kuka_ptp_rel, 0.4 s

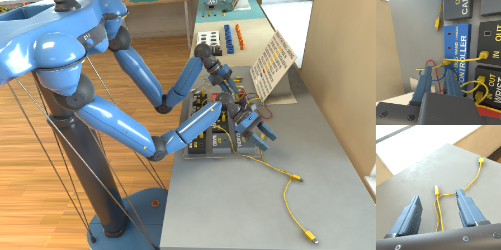R joints -29 26 90 -51 -83 -126, 671 -90 145, 71 -50 -50, -57 -82 0, 60. L joints 4 18 129 11 -112 -101, 556 210 191, 57 -14 -81, -78 21 -59, 25. Torso joints 617. Base. Camera 489 -849 807, -12 79 -60, 99 8 -9

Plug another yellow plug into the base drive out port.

R: PTP_REL {A1 0.32, A2 0.31, A3 -2.49, A4 -0.15, A5 1.56, A6 1.44}
R: GRIP(24.7)
L: PTP_REL {A1 0.31, A2 -0.04, A3 -0.04, A4 0.27, A5 0.06, A6 -0.11}
SET_base({forward 0.1, left -0.4, turn_left -0.02})
